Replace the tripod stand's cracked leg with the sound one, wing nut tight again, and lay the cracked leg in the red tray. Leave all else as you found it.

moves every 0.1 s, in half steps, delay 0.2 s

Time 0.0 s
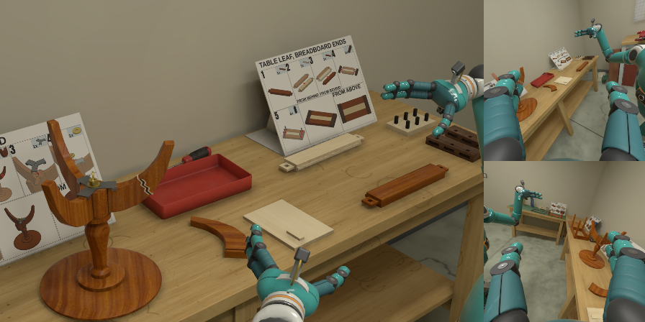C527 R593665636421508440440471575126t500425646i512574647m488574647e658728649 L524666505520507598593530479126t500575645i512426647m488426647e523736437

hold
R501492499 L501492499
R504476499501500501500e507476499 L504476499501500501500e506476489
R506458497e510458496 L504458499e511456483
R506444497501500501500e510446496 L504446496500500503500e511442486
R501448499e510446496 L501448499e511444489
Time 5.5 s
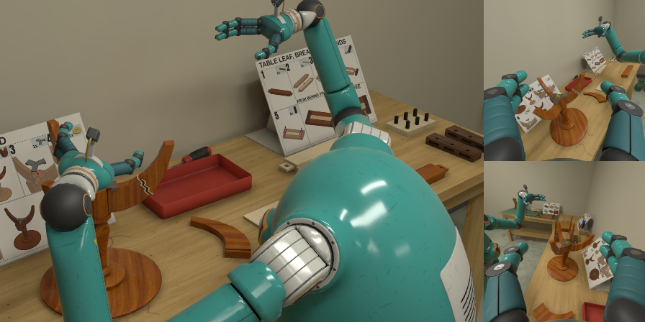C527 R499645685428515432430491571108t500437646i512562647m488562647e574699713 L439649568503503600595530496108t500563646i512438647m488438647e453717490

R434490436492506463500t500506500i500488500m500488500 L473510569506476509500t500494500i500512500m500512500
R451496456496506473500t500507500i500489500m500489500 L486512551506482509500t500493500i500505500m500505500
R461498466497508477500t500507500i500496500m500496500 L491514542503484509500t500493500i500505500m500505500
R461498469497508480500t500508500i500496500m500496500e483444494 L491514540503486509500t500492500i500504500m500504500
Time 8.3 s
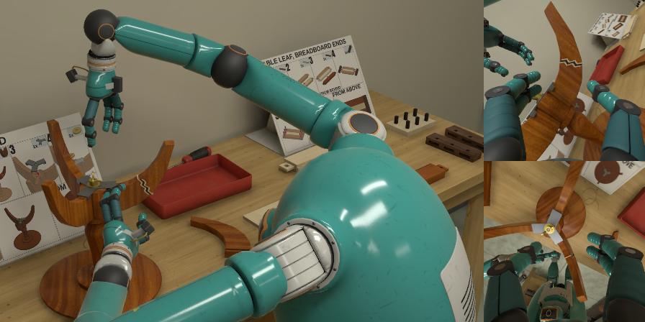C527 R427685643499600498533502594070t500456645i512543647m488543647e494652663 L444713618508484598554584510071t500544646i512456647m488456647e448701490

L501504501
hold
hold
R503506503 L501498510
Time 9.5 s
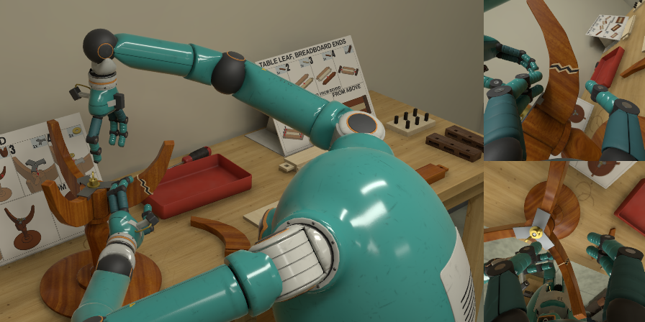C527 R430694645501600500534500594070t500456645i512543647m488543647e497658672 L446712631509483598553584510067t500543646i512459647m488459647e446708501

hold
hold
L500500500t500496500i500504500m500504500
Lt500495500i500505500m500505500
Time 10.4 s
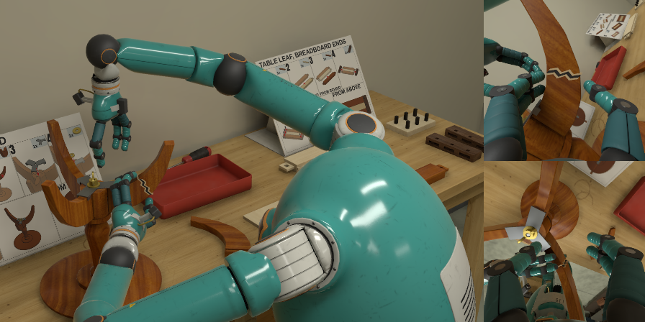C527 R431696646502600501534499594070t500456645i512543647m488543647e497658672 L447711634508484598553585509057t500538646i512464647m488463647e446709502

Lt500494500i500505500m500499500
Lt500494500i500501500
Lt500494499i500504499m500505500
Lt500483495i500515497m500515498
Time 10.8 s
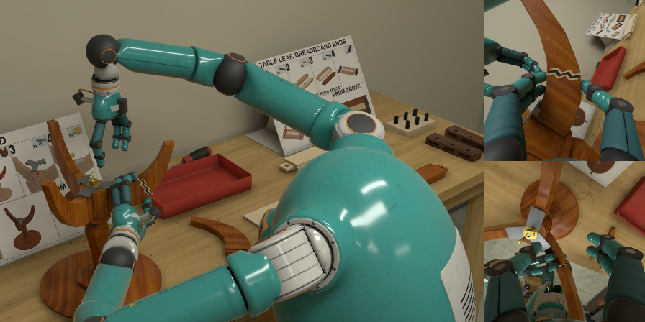C527 R431696646502600501534499594070t500456645i512543647m488543647e497658672 L447711634508484598553585509049t500531646i512467647m488464647e446709502

Lt500472489i500525493m500524494
Lt500468487i500527492m500526493
L500506500t500468486i500528491m500527492
L500510500m500527493
L499514499
L499516499t500469487i500529491
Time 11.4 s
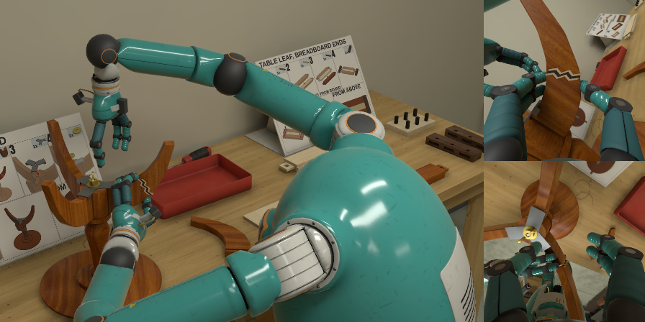C527 R431696646502600501534499594070t500456645i512543647m488543647e497658672 L447711634509483598552585510045t500529645i512468647m488465646e446710503

hold
hold
R499516499e503502506
R499530496499498501500e503512511
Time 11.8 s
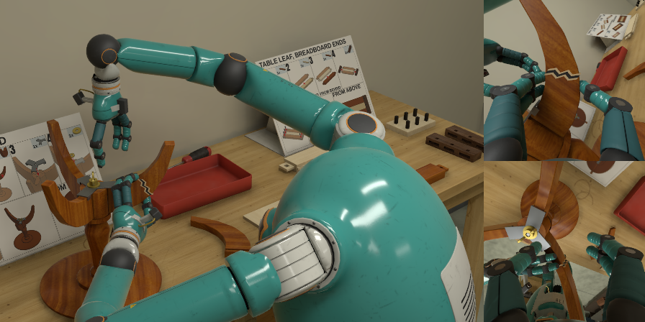C527 R431696646502600501534499594070t500456645i512543647m488543647e497658672 L447711634509482598552585511045t500528645i512467647m488464647e446710503

R500534497e500514511
R499526501
R490516507
R482504510
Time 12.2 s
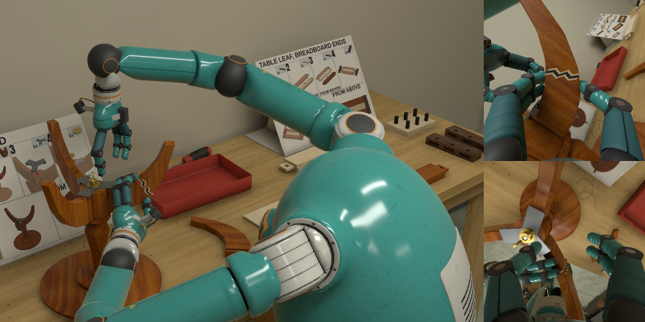C527 R431702646501600500533499594070t500456645i512543647m488543647e497661675 L447712634508482598552585511045t500528645i512467647m488464647e446710503

R476500507
R475500503
R473500498
R475500491
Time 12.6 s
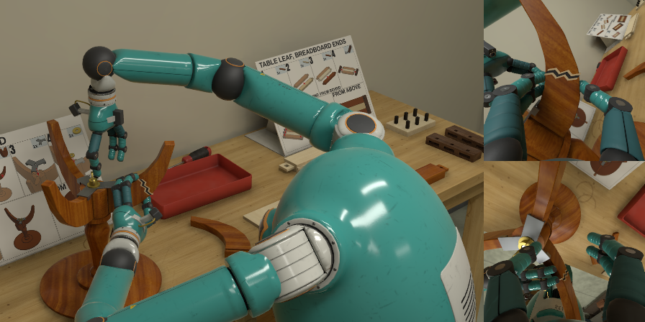C527 R427703647501600500533500594069t500456645i512543647m488543647e495661671 L447711634508482598552585511045t500528645i512467647m488464647e446710503

R479500484
R483500480 Lt500471488m500529492
R487500479t500498500
R493502479t500497500
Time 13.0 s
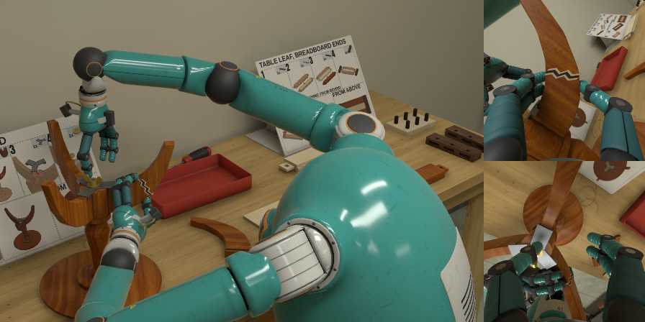C527 R423703644501600500533500594068t500458645i512543647m488543647e492661665 L447711634508482598552585511045t500528645i512467647m488464647e446710503

R497502483
Rt500496500
hold
Rt500495500
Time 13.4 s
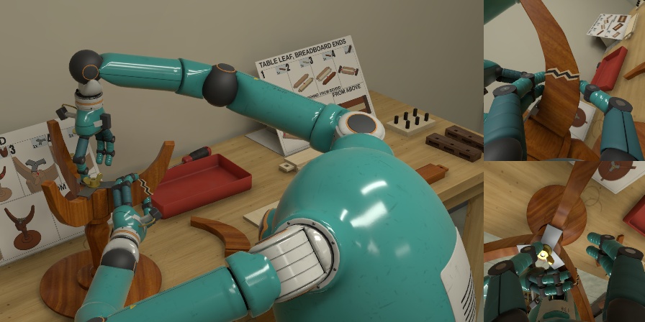C527 R422703641501600500534500594068t500458645i512543647m488543647e491661663 L447711634508482598552585511046t500528645i512467647m488464647e446710503

hold
hold
R501500487
R506500475
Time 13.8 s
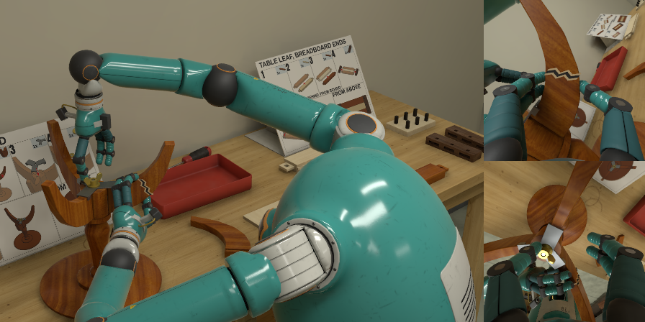C527 R422703641501600500534500594070t500456645i512543647m488543647e491661663 L447711634508482598552585511046t500528645i512467647m488464647e446710503

R523500469
R541498476
R551498500
R545500526
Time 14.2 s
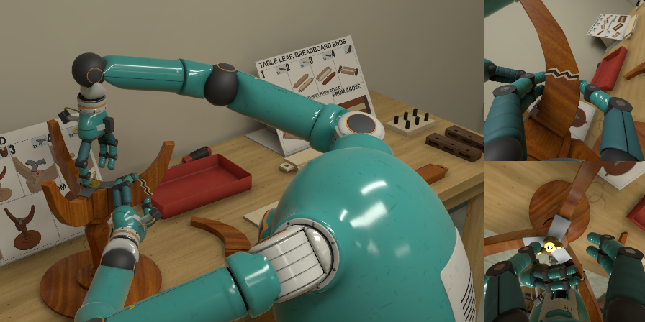C527 R427703636501600500534499594072t500453645i512543647m488543647e493661666 L447711634509482598552585511046t500528645i512467647m488464647e446710503

R524500547t500502501e524498541
R501502555t500504501e514496523
R474500548t500505501e497496494
R455502534t500506500
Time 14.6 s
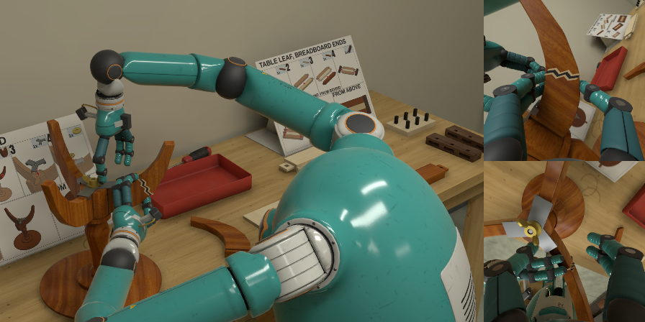C527 R433702644501600500533500594075t500451646i512543647m488543647e498661675 L447711634508482598552585511046t500528645i512467647m488464647e446710503

R446502502t500506500
R449502477
R469500455
R492500446t500499499
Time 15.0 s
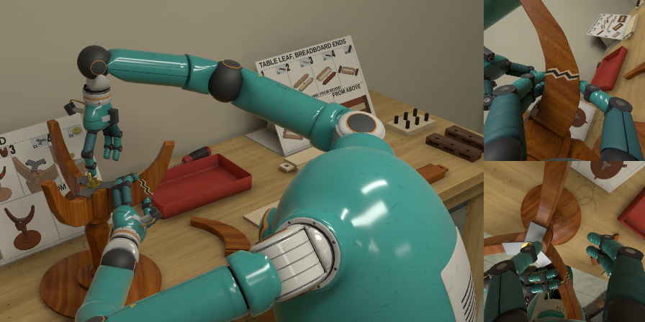C527 R423702646502600500533500594067t500459646i512543647m488543647e492661665 L447711634508482598552585511046t500528645i512467647m488464647e446710503

R519500451t500497499
R540500463t500496499
R552500493t500495500
R551500520
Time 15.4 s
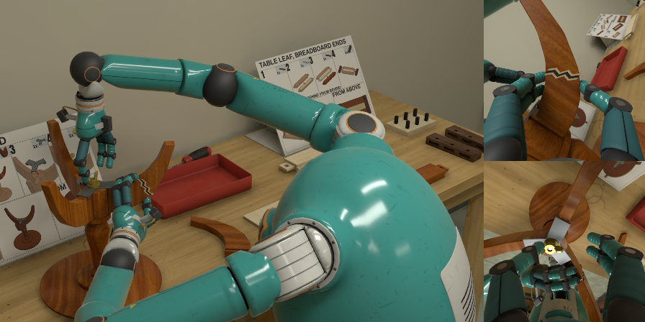C527 R426702636501600500534499594067t500458645i512543647m488543647e492661665 L447711634509482598552585511046t500528645i512467647m488464647e446710503

R532498541t500498500e528496548
R508500554t500501500
R480500551
R460502539t500504500
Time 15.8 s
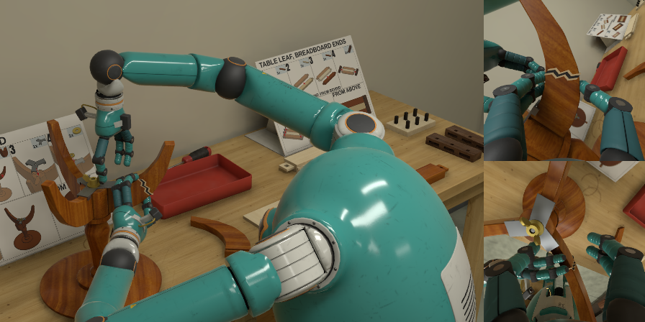C527 R433702643501600500533500594073t500452645i512543647m488543647e498661675 L447711634508482598552585511046t500528645i512467647m488464647e446710503

R449502511
R446500486t500503500
R461500460
R483500446t500499501
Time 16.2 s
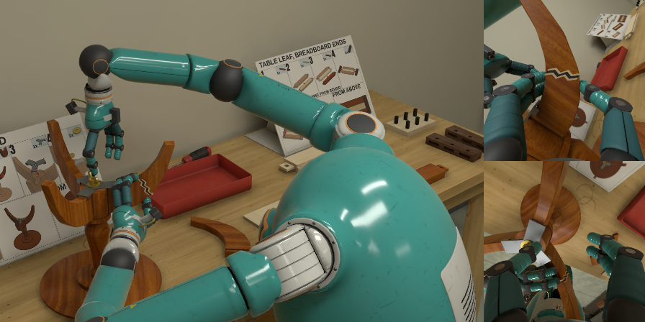C527 R424702646501600500533500594068t500458645i512543647m488543647e493661666 L447711634508482598552585511045t500528645i512467647m488464647e446710503

R513502448
R536500459t500497501 Lt500471489
R550500485t500497500e524496550
R552500510t500497500
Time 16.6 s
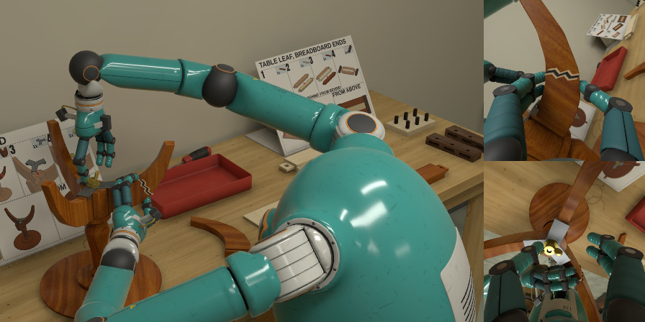C527 R425702636501600500534499594068t500458646i512543647m488543647e492661664 L447711634509482598552585511046t500528645i512467647m488464647e446710503

R539500537
R517500554
R488500554t500502500
R464500544t500503499
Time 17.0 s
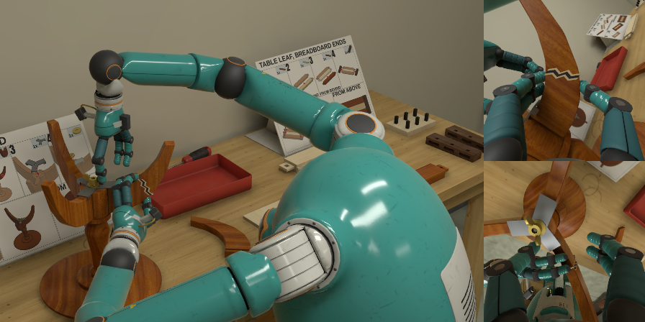C527 R433702642501600500533500594073t500453646i512543647m488543647e498661675 L447711634508482598552585511046t500528645i512467647m488464647e446710503

R449502519t500504499
R445502493t500504499
R458502466t500502500
R476500450
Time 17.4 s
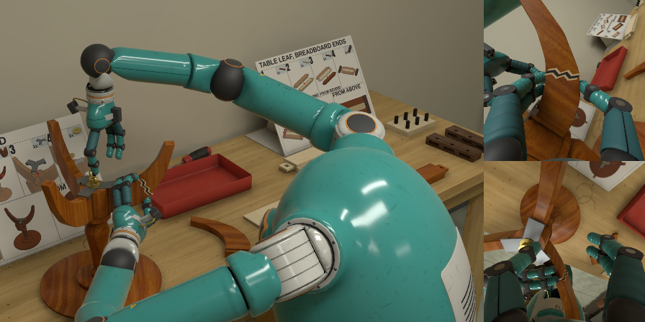C527 R425702647501600500533500594068t500457645i512543647m488543647e493661667 L447711634508482598552585511046t500528645i512467647m488464647e446710503

R505500448t500498501
R530500454t500496501
R547500476e522496545
R554500503t500496500
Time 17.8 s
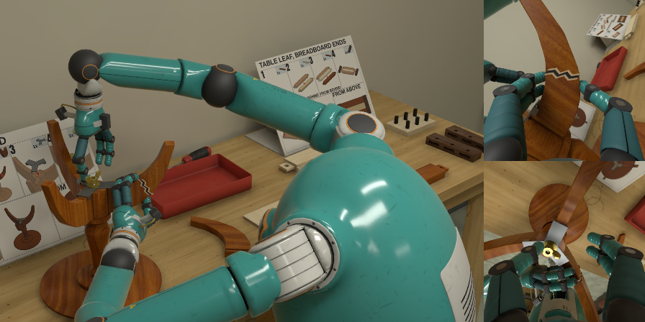C527 R425702637501600500534499594067t500458646i512543647m488543647e492661664 L447711634509482598552585511046t500528645i512467647m488464647e446710503

R542500531
R524502550
R497500554t500502500
R471500548t500503500
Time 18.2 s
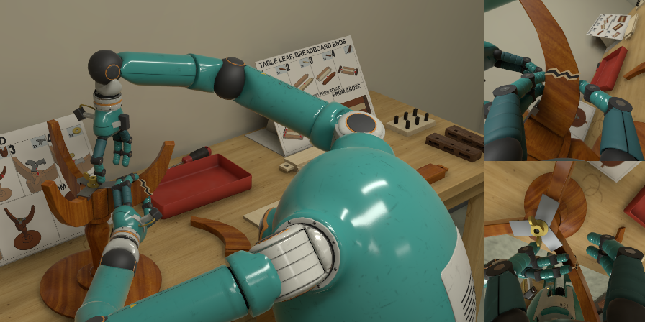C527 R433702641501600500533500594073t500452646i512543647m488543647e497661675 L447711634508482598552585511046t500528645i512467647m488464647e446710503

R453500527t500504500
R445502501t500504500
R451502473t500503500
R471502453t500501500
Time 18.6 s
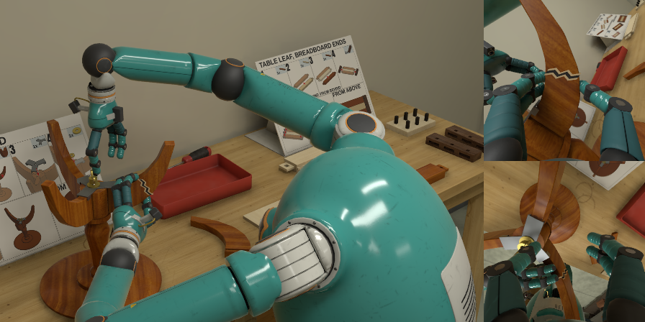C527 R425701647501600500533500594070t500456646i512543647m488543647e494661668 L447711634508482598552585511046t500528645i512467647m488464647e446710503

R500500449
R523500455t500499500
R536500476
R538502493e517496540
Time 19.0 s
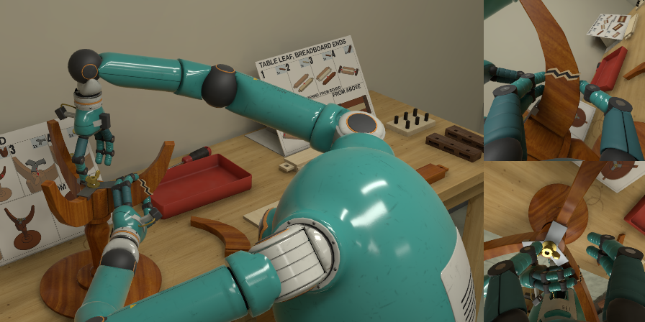C527 R424701637501600500533499594069t500457646i512543647m488543647e491661663 L447711634509482598552585511046t500528645i512467647m488464647e446710503

R530502507
R518500507 Lt500472490i500531490m500529491
R503496489
R492496469
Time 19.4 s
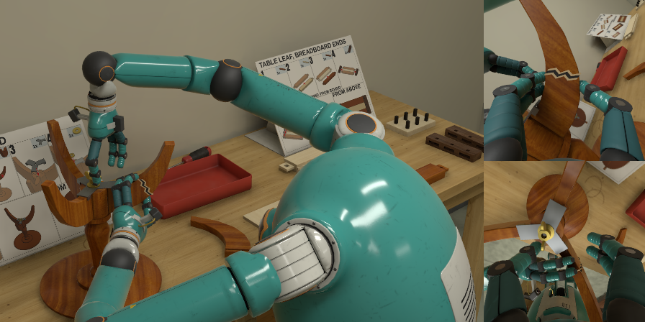C527 R431702637501600500533499594069t500456646i512543647m488543647e495661670 L447711634508482598552585511046t500528645i512467647m488464647e446710503

R479500465
R470504473
R468506479
R469506480
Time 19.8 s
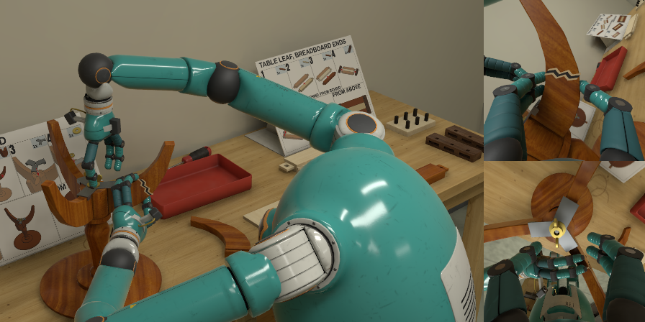C527 R427701631501600500534499594069t500456646i512543647m488543647e492660663 L447711634509482598552585511046t500528645i512467647m488464647e446710503

R477504486
R489502494
hold
hold
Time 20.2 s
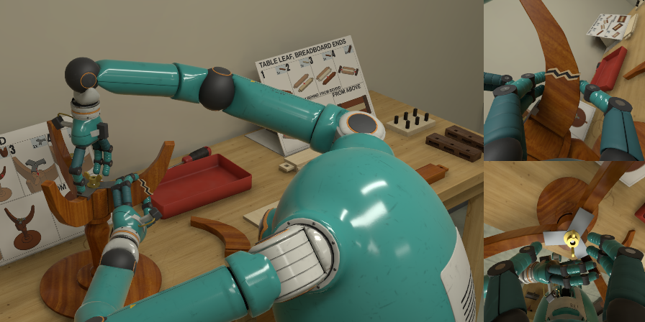C527 R423702628501600500533500594069t500456646i512543647m488543647e489661656 L447711634509483598552585511046t500528645i512467647m488464647e446710503

hold
R497504500
R493508501501500499500
R493510501
R496510501
R499510501
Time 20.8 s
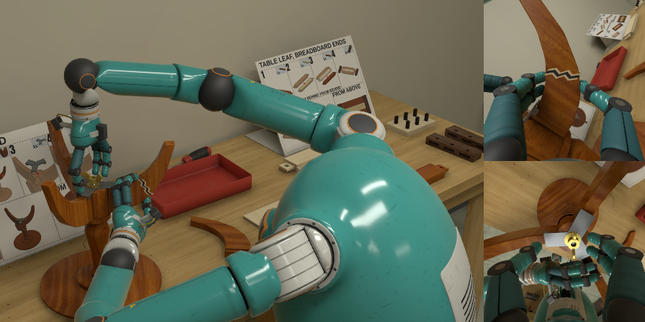C527 R422703628502600501533499594069t500456646i512543647m488543647e488661655 L447711634509483598552585511046t500528645i512467647m488464647e446710503

R499510501
R499510501
R500510500
R500510500
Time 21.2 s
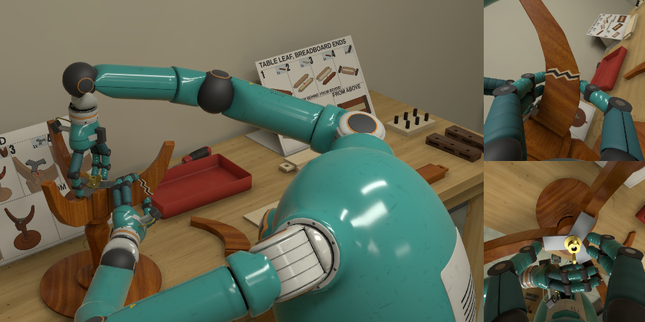C527 R422705628502600501533499594069t500456646i512543647m488543647e488662656 L447711634509483598552585510046t500528645i512467647m488464647e446710503

R499500501 L499500501500500500500
hold
R499500499
L500502500
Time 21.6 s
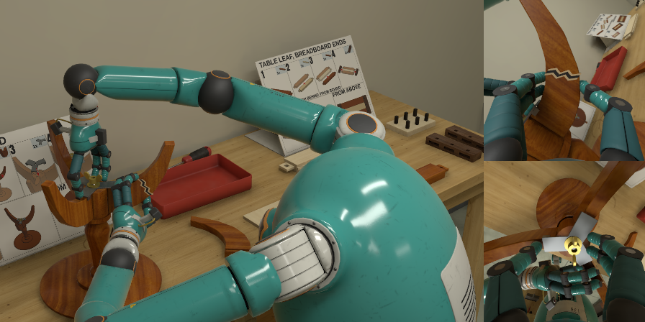C527 R422705628501600500534499594070t500456645i512543647m488543647e488662656 L447711634509482598552585511045t500529645i512468647m488465646e446710503

hold
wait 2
Rt500504500i500496500m500496500
Rt500512500i500488500m500488500
Rt500512500i500488500m500488500
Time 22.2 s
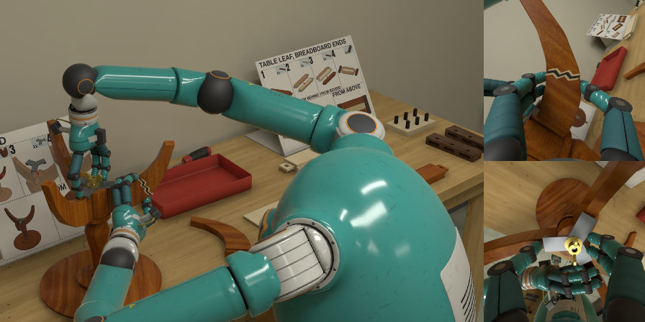C527 R422705628501600501533499594069t500456645i512543647m488543647e488662656 L447711634509483598552585510045t500529645i512468647m488465646e446710503

Rt500511500i500488500m500489500
Rt500504499i500496499m500496499
R500502497t500510497i500491498m500491498
Rt500517495i500485497m500486497
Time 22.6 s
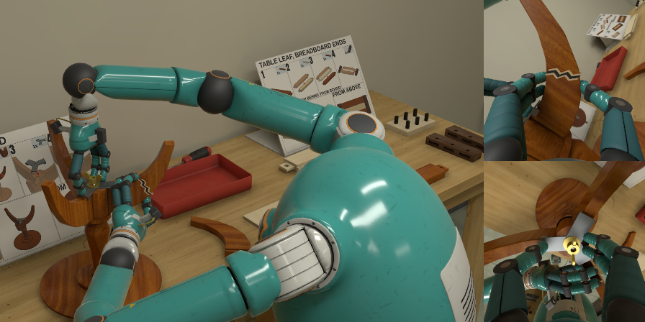C527 R422705628501600501534498594053t500466645i512537647m488536647e488662656 L447711634509483598552585510045t500529645i512468647m488465646e446710503

hold
R500502497t500516496
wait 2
R500500497
R500498497
R500494497
R500490497
R500490497
R500490497
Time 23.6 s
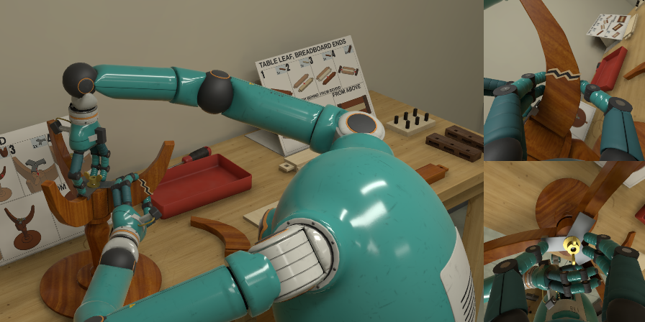C527 R422704628502600501534498594053t500467645i512537647m488536647e488662656 L447711634509483598552585510045t500529645i512468647m488465646e446710503

hold
hold
hold
R500494497
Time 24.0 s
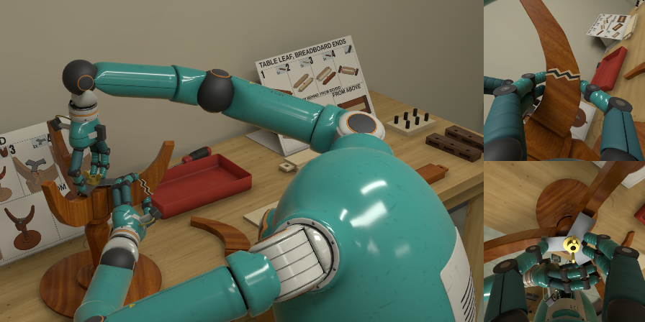C527 R422703628501600501533499594053t500467645i512537647m488536647e488661655 L447711634509483598552585510045t500529645i512468647m488465646e446710503

R500488497
R500482497
R501478499
R503472500
R506464506
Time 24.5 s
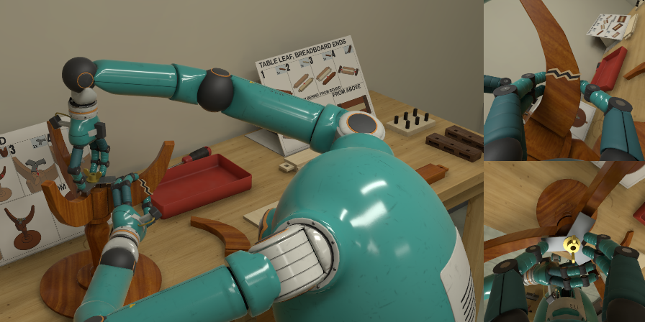C527 R422701628502600501534499594053t500466645i512537647m488536647e489660654 L447711634509483598552585510045t500529645i512468647m488465646e446710503

R514444517
R524430533500502500500
R538436550e531454545
R545458563e548456568
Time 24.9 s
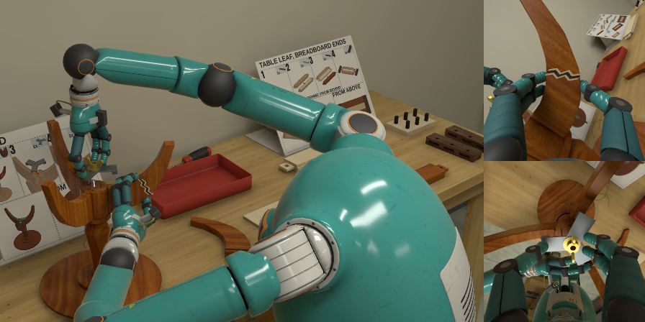C527 R424691630501600501534499594053t500466645i512537647m488536647e491654655 L447711634509483598552585510045t500529645i512468647m488465646e446710503

R549494570e549478584
R545530568e549508589
R542556565499500499500
R539558562
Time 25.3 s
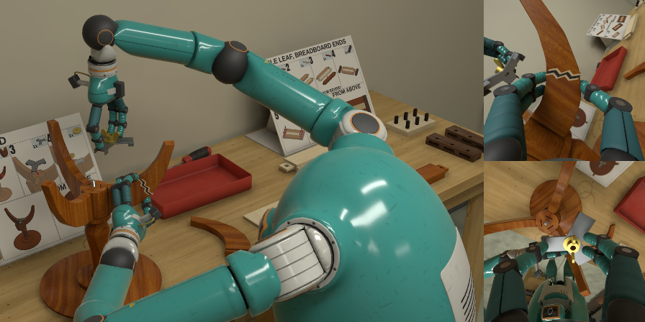C527 R433685644501600501534499594053t500466645i512537647m488536647e500650672 L447711634509482598552585510045t500529645i512468647m488465646e446710503

R538564561 L500498500
R539558562 L500492500
R543540567500502500500 L500480500
R548516571 L500468500
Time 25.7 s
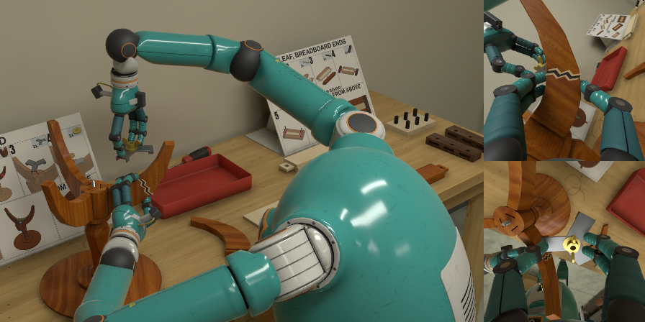C527 R442699657501600500534499594053t500466645i512537647m488536647e510657688 L447711634509483598552585510045t500529645i512468646m488465646e446709503

R546478564 L500460500
R541446553500500500500e544472522 L501454499t500469489i500528491m500526493
R531422540 L500448500
R525416531e524458499 L500448500
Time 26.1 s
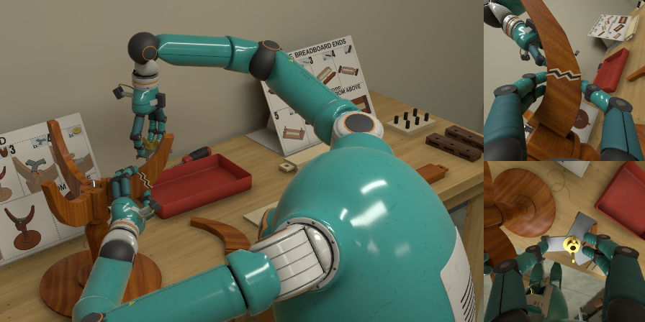C527 R451699672501600500535500594053t500466645i512537647m488536647e521656697 L447704634509483598552585510045t500530646i512469646m488466646e445707502

R518426521e517456492 L500448500
R513444516e514460489 L500450500e496486499
R506470509e507476493 L500456500e496492501
L499472499e497498500
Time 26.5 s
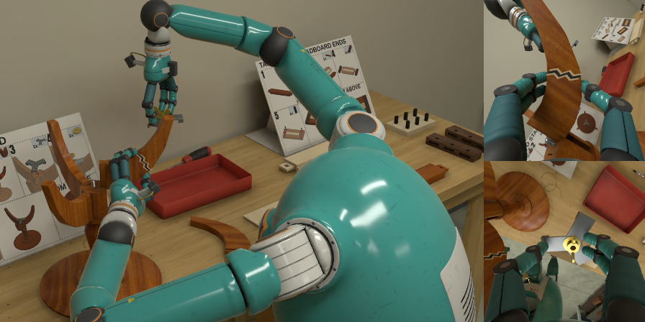C527 R456682678500600500535500594053t500466645i512537647m488536647e525646695 L447693634509483598552585510045t500530646i512469646m488466646e444703502

L497474500e497492500
Le499498501
hold
hold
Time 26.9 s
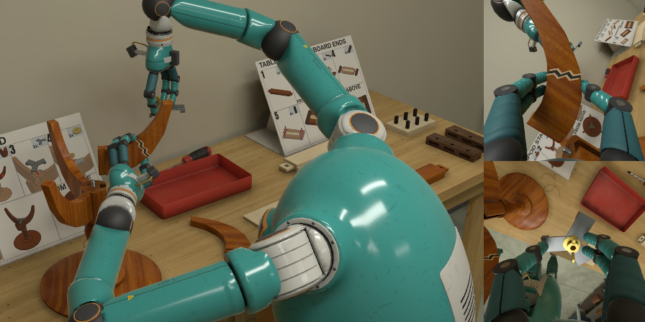C527 R457680679501600500535500594053t500466645i512537647m488536647e525646695 L447687634509483598552585510045t500530646i512469646m488466646e444702502

hold
L500500500 B499496494
B498489484
B497482473
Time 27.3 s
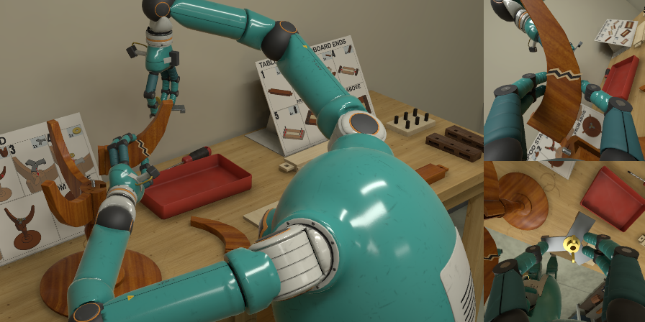C527 R457680679501600500535500594053t500466645i512537647m488536647e526646696 L447687634509483598552585510045t500530646i512469646m488466646e444702503

B496476463
B494471456
B494468451
B494467450
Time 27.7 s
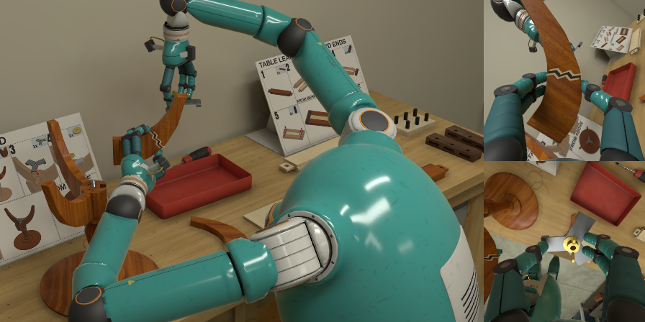C527 R471680694501600500543499590053t500466645i512537647m488536647e544646706 L457687651518483597553585506045t500530646i512469646m488466646e442702523

B494468452
B494472457
B495476463
B496482472
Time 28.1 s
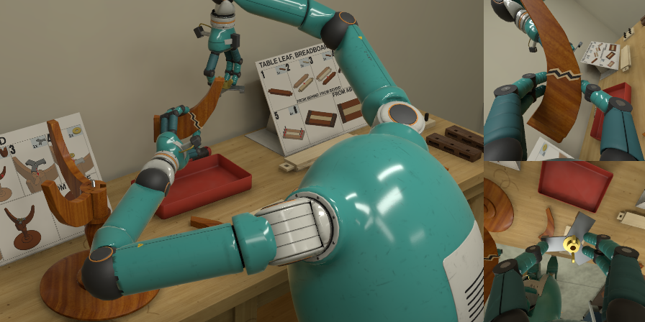C527 R498681717501600500556500583053t500466645i512537647m488536647e572646718 L478687677532483593553585498045t500530646i512469646m488466646e445702551

B498489483
B499496493
R496498496 B500495492
B500489483
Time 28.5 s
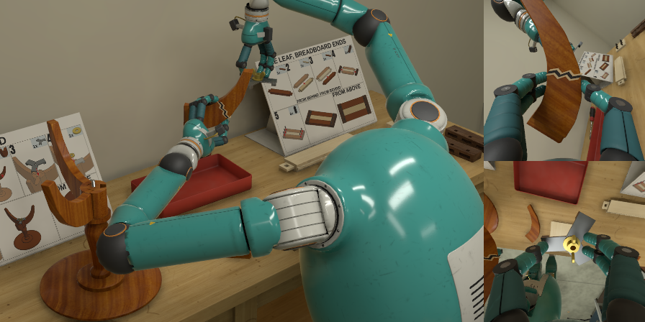C527 R513681727500600500562500578053t500466645i512537647m488536647e583646722 L490687688538483591553585494045t500530646i512469646m488466646e447702562

B500481472
B500474462
B500469455
B499467452
